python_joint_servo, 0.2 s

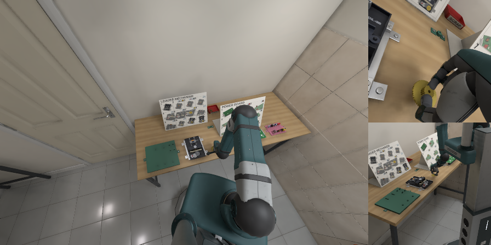R joints -11 78 114 -49 0, 461 95 17, 0 0 -100, 98 19 0, 4, tips 18 33 106, 18 59 108, 7 45 62. Torso joints 936. Base. Head 20 56. Camera 7 198 1004, 52 19 -83, 35 -94 0
arm.servo_j([-0.196, 1.369, 1.993, -0.864, 0.001])
arm.gripper.move(0.004)
arm.move_thumb(0.018, 0.033, 0.106)
arm.move_index(0.018, 0.059, 0.108)
arm.move_middle(0.007, 0.045, 0.062)
torso.move(0.936)
base.move(0.000, 0.000, 0.000)
head.move(0.356, 0.983)

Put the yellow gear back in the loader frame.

arm.servo_j([-0.248, 1.299, 2.083, -0.884, 0.001])
arm.gripper.move(0.000)
arm.move_thumb(0.019, 0.037, 0.104)
arm.move_index(0.019, 0.054, 0.106)
